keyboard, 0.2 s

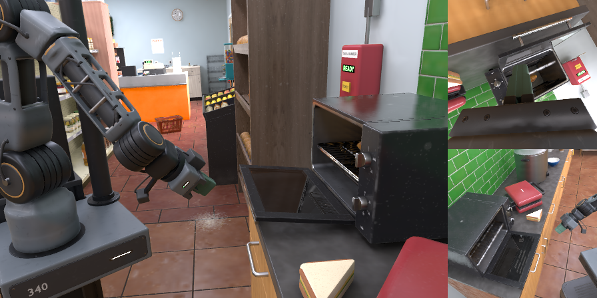R -54 290 669, 57 66 48, -38 -31 87, 0. Camera 1326, -1 29 96, 100 5 0

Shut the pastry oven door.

> d8 f21 s3 i11 e8 j1
